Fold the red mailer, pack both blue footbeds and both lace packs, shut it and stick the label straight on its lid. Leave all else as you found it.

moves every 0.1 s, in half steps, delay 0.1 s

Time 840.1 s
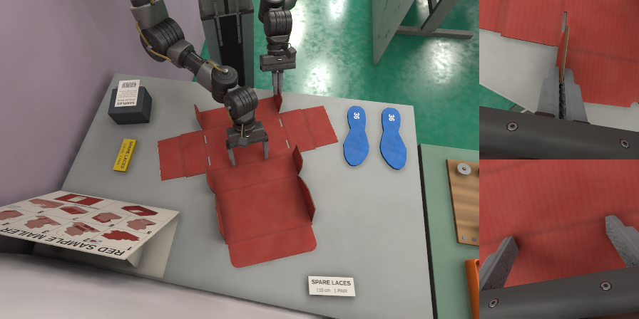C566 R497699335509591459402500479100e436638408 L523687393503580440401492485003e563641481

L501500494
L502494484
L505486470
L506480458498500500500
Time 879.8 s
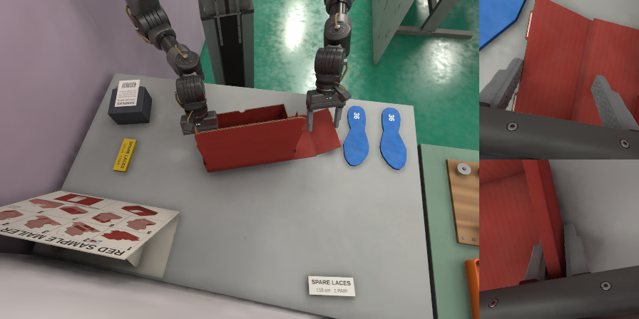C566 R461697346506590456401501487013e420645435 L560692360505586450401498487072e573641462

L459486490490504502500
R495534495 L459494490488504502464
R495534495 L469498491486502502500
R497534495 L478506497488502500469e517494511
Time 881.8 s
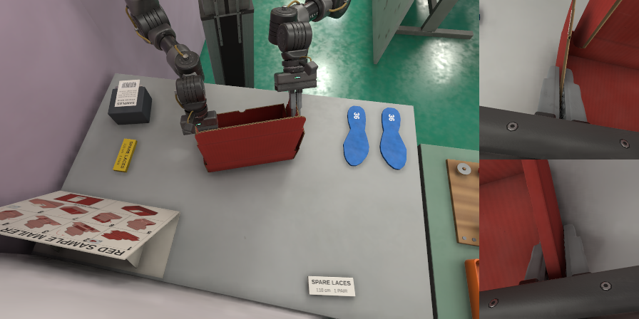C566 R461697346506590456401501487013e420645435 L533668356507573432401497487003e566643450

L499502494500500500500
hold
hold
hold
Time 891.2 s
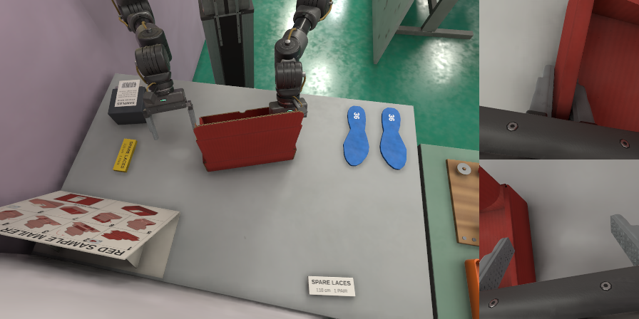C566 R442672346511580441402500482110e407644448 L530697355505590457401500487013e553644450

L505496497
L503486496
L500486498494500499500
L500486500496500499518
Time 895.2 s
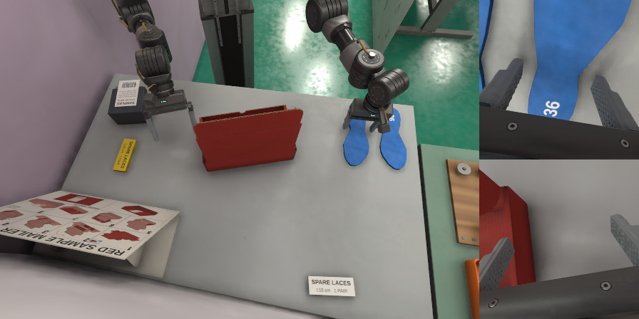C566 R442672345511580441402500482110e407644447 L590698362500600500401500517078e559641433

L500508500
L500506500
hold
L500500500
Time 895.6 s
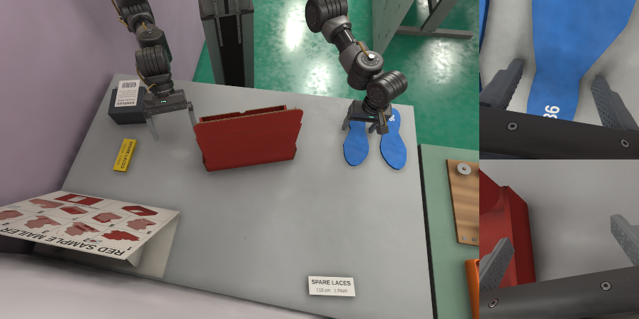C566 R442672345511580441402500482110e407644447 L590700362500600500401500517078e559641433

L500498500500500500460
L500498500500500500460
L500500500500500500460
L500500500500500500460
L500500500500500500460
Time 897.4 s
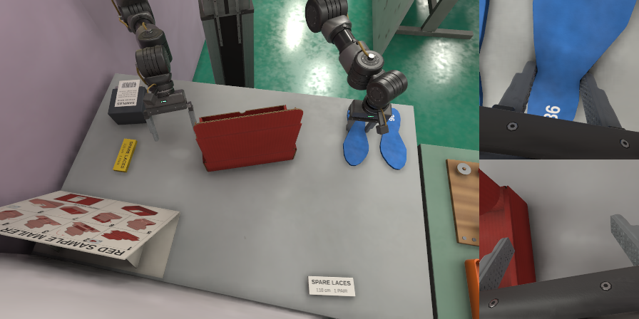C566 R442672345511580441402500482110e407644447 L590700362500600500401500517050e559641433

L498460502491508495500
L496420501482516487500
L493404505475524480500
L487408506471532475500
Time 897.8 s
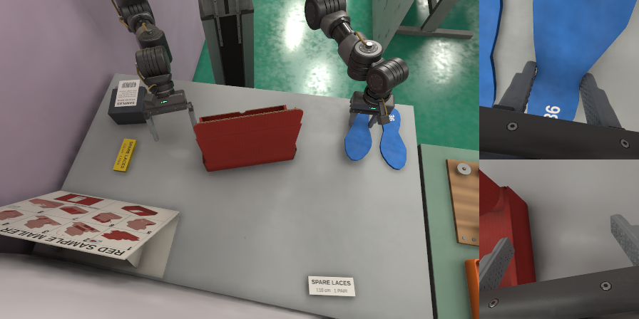C566 R442672345511580441402500482110e407644447 L590689362506599491403507523050e559642438

L480420509467536475500
L472432510467538475500
L459448514475544476500
L451464519487552476500
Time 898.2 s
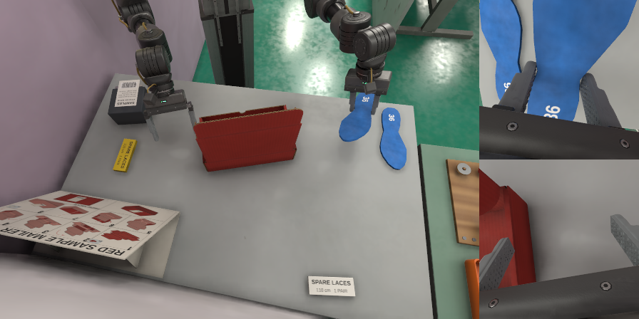C566 R442672345511580441402500482110e407644448 L585674364518593467415531543050e559644454

L440480523493558477500
L434492524495558477500
L429496526497558479500
L428496523497558481500
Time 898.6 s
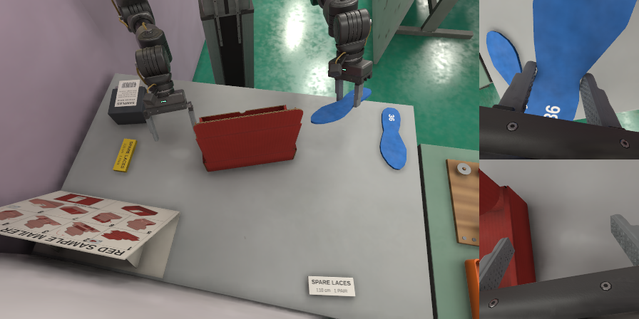C566 R442672345511580441402500482110e407644448 L573670369518588455445546570050e563643467

L422498519497558481500
L421500512496554483500
L411504501499540496500
L390506491500524510500
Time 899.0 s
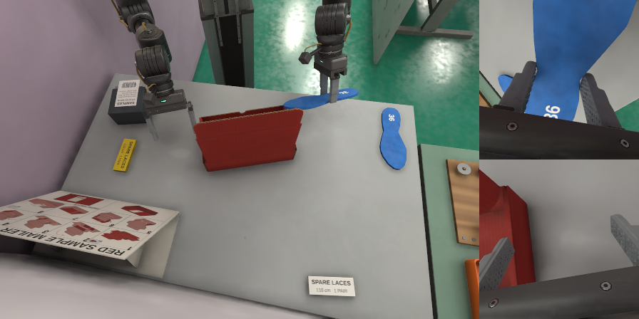C566 R442672346511580441402500482110e407644447 L557669373509585448482552583050e575640473

L385504483502512514500
L384506478502510514500
L390506475502510512500
L388508475504510513500
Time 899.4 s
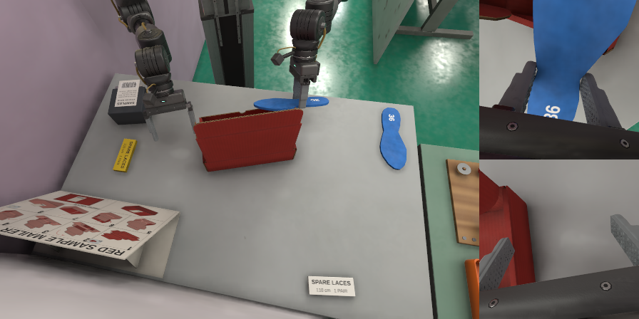C566 R442672345511580441402500482110e406644447 L534670369497586449486550585050e572642466

L388508475504510511500
L388506475504510511500
L388506475505508509500
L394506478507508509500
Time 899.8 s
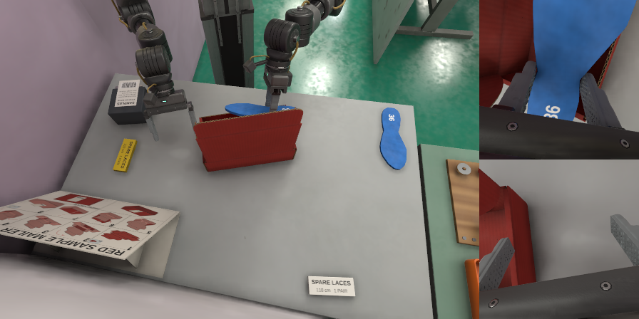C566 R442672345511580441402500482110e407644447 L511672364486587452488546588050e564643453

L438502484
hold
L500500500
hold
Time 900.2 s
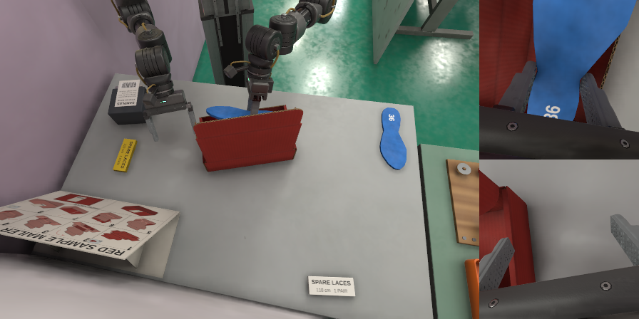C566 R442672345511580441402500482110e407644447 L500672361483587455489544589050e555644446

hold
L507528467508494489500
L509558439518490476500
L511568431523488471500
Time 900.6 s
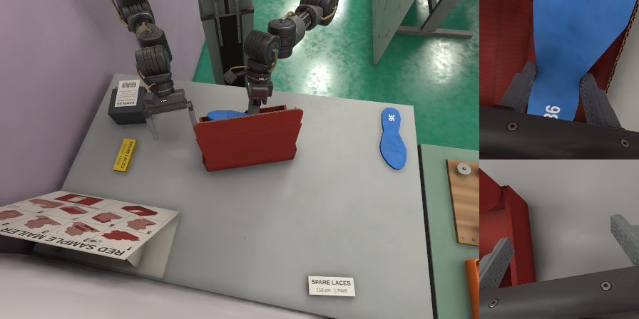C566 R442672346511580441402500482110e407644447 L501676357489590457489542590050e555643443

L508564447524488473500
L507558467522488473500
L502552484520488473500
L503544492513492480500
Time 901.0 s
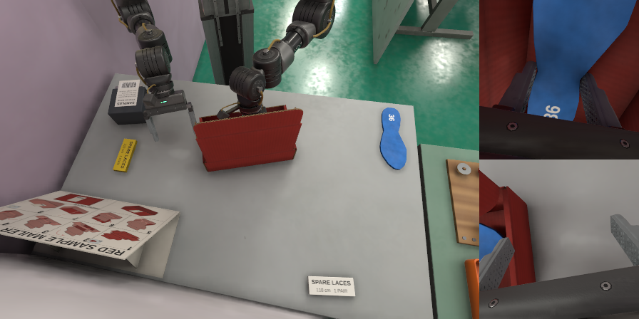C566 R442672345511580441402500482110e406644447 L502691347513596475487527596050e546636420

L503536496507496491514
L500522500
hold
L500500500
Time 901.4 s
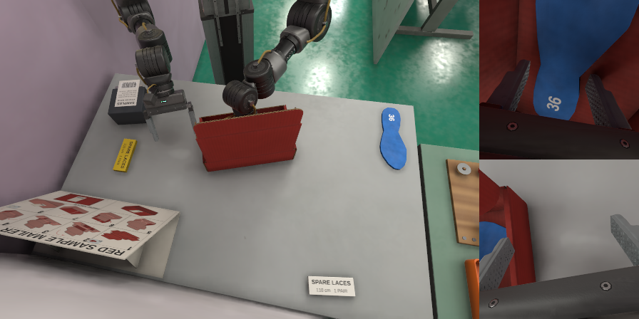C566 R442672345511580441402500482110e407644447 L502696347517596478487524596064e543635417

hold
hold
hold
L499468504485508522500
L500436510472514540500
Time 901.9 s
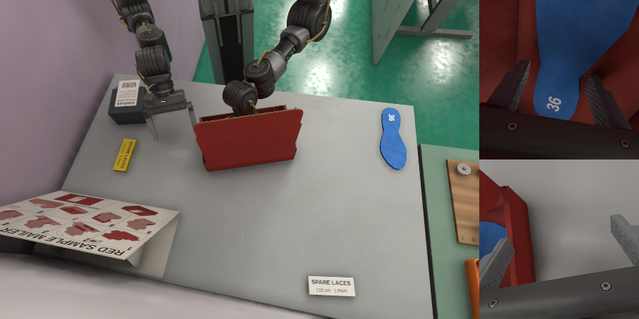C566 R442672345511580441402500482110e407644448 L502696346516596477487525596064e546637420

L516422531470512536500
L527424547476508523500
L537432562484504512500
L548442568489498504500
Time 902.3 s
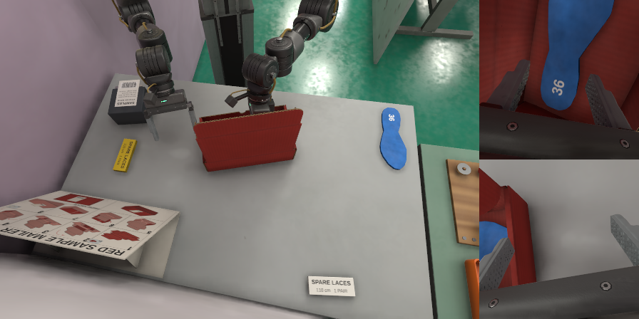C566 R442672346511580441402500482110e407644448 L505682352493592460487539591064e554642435

L570458561495486503500
L593472551499472506500e548502568
L607484541503462507500e545498561
L612488533503458505500e543494553
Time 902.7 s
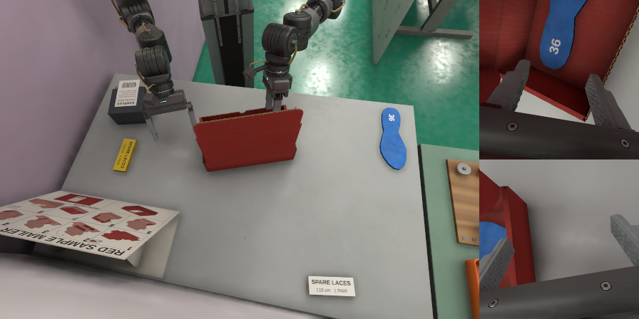C566 R442672345511580441402500482110e407644448 L518673364493589456478542588064e564643451

L614492521502458502500
L615496515502456502503
L616500506502456502500
L617502500500456502505
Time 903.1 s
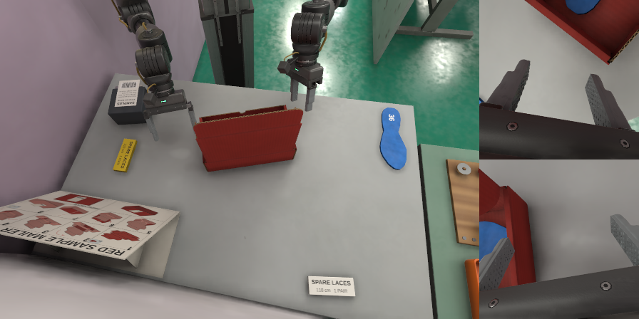C566 R442672345511580441402500482110e407644447 L545671370505590457448539576067e570642463

L616504495500456502500
L617504491500456502500
L615504489500456502500
L615504489500456502505
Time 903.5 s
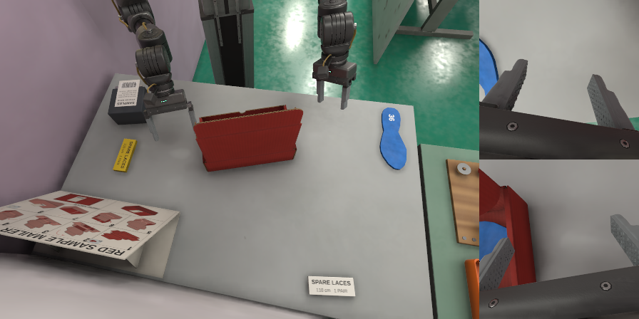C566 R442672346511580441402500482110e407644448 L565671369514590459429538559069e569642465

L615504489500456502500
L617502489501458504500
L619502490500462514500
L613506489500466526504
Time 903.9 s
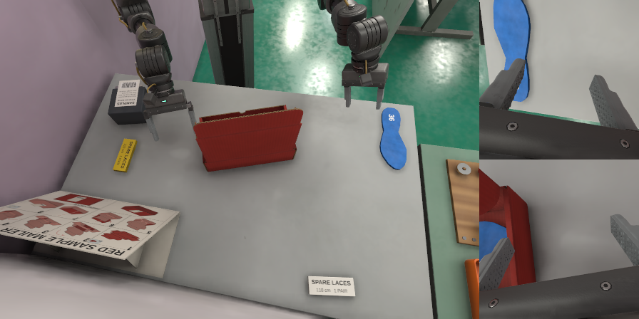C566 R442672346511580441402500482110e407644447 L589672366524591465413536535074e568643460

L600526491507472531500
L593548488517478533500
L575574487524490530500
L557588486526500528500
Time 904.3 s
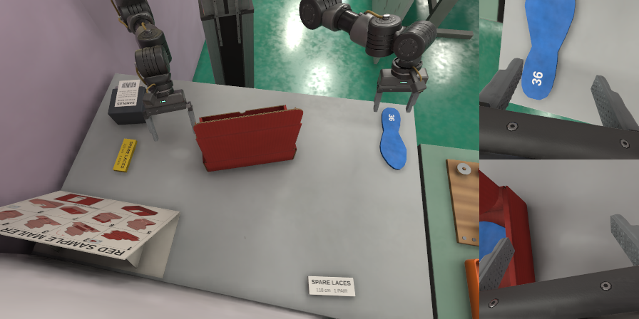C566 R442672345511580441402500482110e406644447 L610677364510596474403515518078e557642437

L528564492518504517500
L507524497
hold
L496496501500500500500
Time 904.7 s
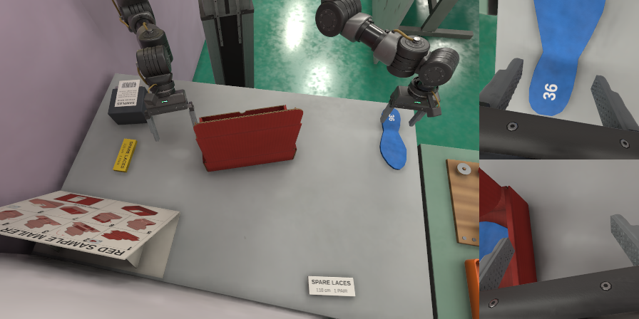C566 R443672345511580441402500482110e407644447 L618690362497599486402500519078e565637426

hold
hold
hold
L499518492
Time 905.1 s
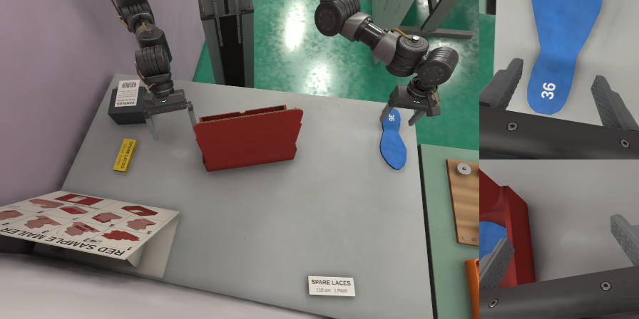C566 R442672345511580441402500482110e407644448 L618690362497599486402500519078e565637425

L498534484
L498538486
L500532490500500498500
L501524496
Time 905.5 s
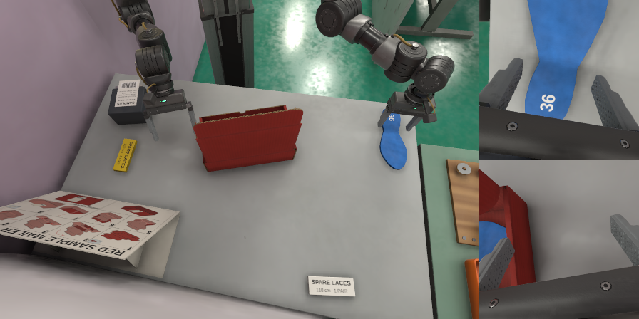C566 R442672345511580441402500482110e407644447 L618696360497599486402500519078e566636423

L500516498
L500510500
L498508500
hold
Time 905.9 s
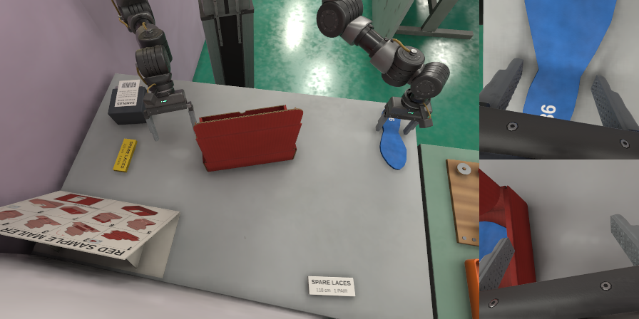C566 R442672346511580441402500482110e407644447 L618699359498599486402500519078e566636423

L500502500
hold
L500500500500500500460
L500500500500500500460
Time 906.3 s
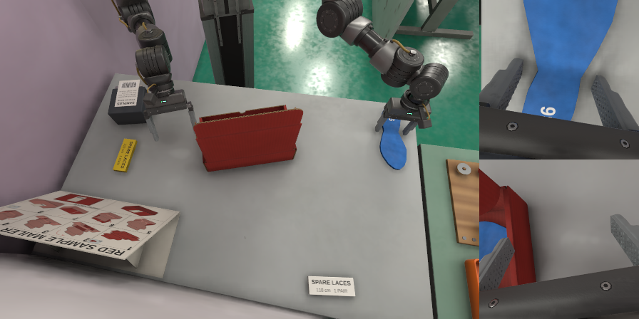C566 R442672345511580441402500482110e407644447 L618700359498599486402500519078e566636423

L500500500500500500460
L500500500500500500460
L500500500500500500460
L500500500500500500490
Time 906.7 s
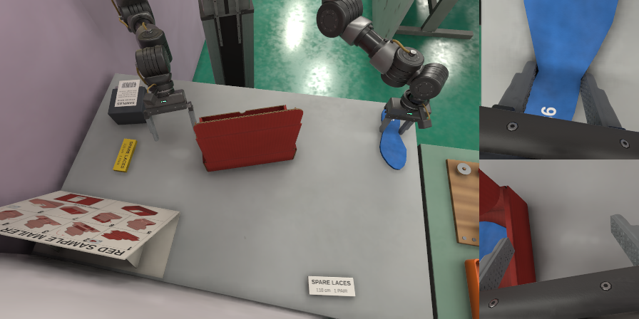C566 R442672345511580441402500482110e407644447 L618700359498599486402500519050e566636423

L500500500500500500490
L500500500500500500490
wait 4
L497454504497510493500
L493408507494520487500
L488386512493530477500
L478390515492540471500
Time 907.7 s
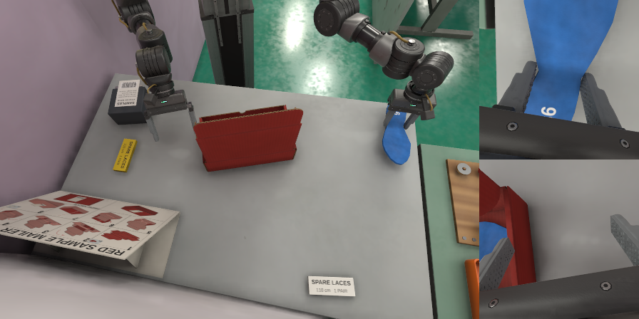C566 R442672345511580441402500482110e407644447 L617688360503599484404507528050e564638426

L455408519491548468500
L432432522490552470500e477522582
L407462524494552475500
L391482526499550480500
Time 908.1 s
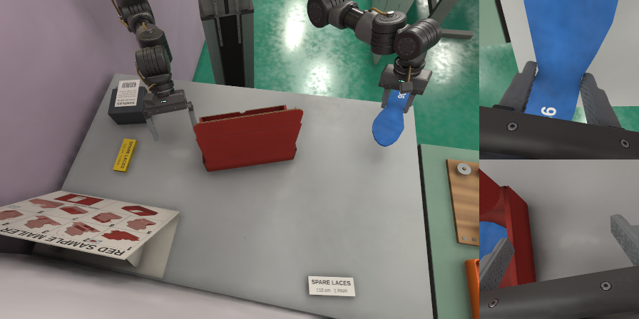C566 R442672345511580441402500482110e407644447 L606671364518595474423530556050e562642441

L385494527500548486500
L385498527502550488500
L385498525500552490500
L383498525497552491500
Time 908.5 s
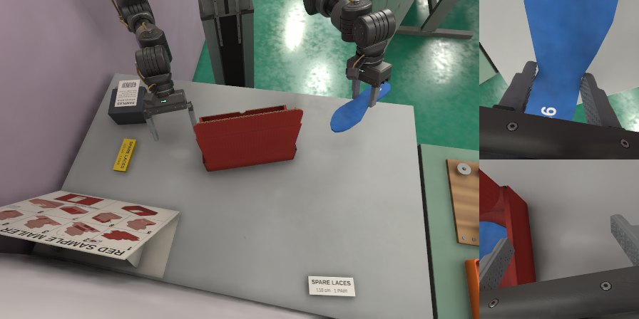C566 R442672345511580441402500482110e407644447 L583669370518593468451537579050e559644458

L382498520495554493500
L378500516495554495500
L378502504496540501500
L380504490497522510500
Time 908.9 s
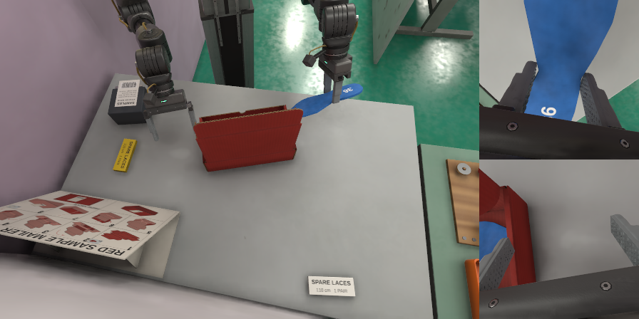C566 R442672346511580441402500482110e407644447 L559669374510591460484541590050e556644469

L384506478498512514500
L385506472498510516500
L383504472498510514500
L385504472498510514500
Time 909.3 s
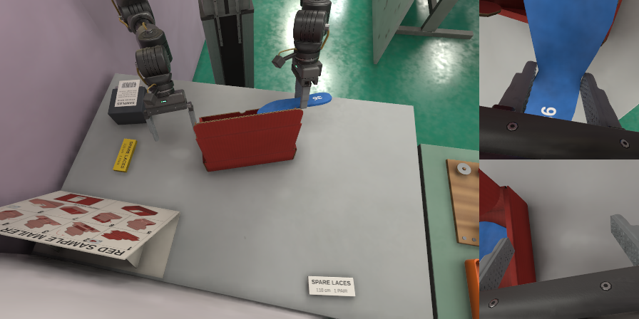C566 R442672345511580441402500482110e407644447 L535670370498591458489541590050e556644465

L387506473498508514500
L385506472498508514500
L385506470496508512500
L395506474496508512500
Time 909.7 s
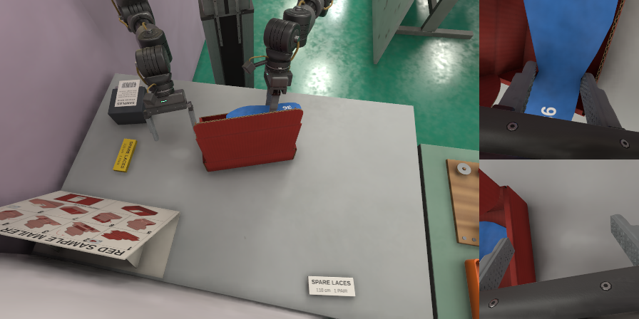C566 R442672346511580441402500482110e407644447 L512671364488590457490542590050e554645455

L430504483
L471500494
hold
L500500502500500502500
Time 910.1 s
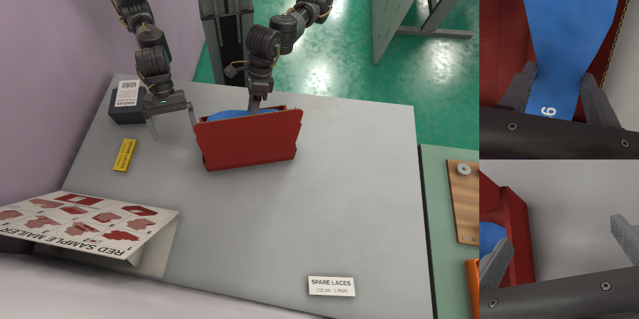C566 R442672345511580441402500482110e407644447 L500672361483589457491542590050e552644447

L502500500
hold
hold
L500538484509498497500
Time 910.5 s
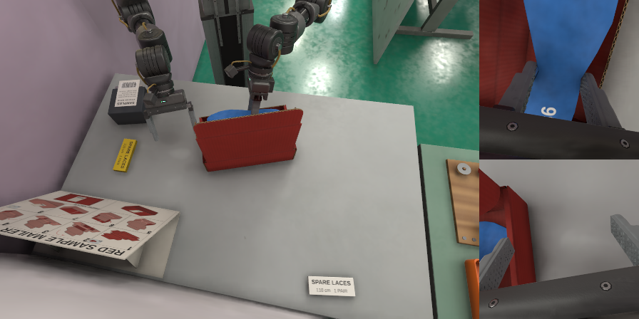C566 R442672345511580441402500482110e407644448 L500672361483588457491542590050e552644447

L503576468519494495500
L503590466527492494500
L503584470528492492500
L500564484519494495500
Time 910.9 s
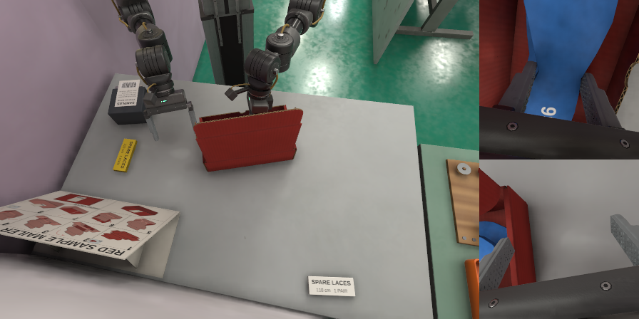C566 R442672345511580441402500482110e407644447 L501689355488595471488527595050e543643440

L503542494507496497514
L504520503
hold
L500500500
